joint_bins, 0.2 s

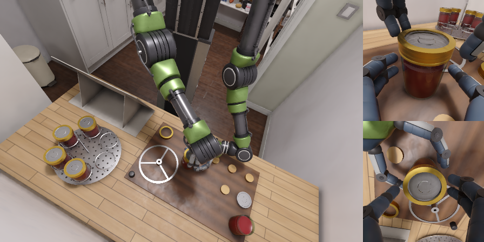R joints -48 35 40 26 -107 41, 392 195 119, 0 0 -100, 99 14 0, 78, tips 0 -48 145, 12 46 146, -12 47 146. L joints 41 4 44 51 -111 -45, 387 203 65, 62 -75 -25, -77 -64 0, 81, tips 0 50 145, 12 -49 146, -12 -49 147. Torso joints 807. Base. Camera 703 122 800, -56 -2 -83, -26 95 15

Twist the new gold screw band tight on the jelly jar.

128 129 124 128 131 127 158 128 128 128 128 128 128 128 128 128 128 133 117 127 129 121 165 128 128 128 128 128 128 128 128 128 128 128 128 128
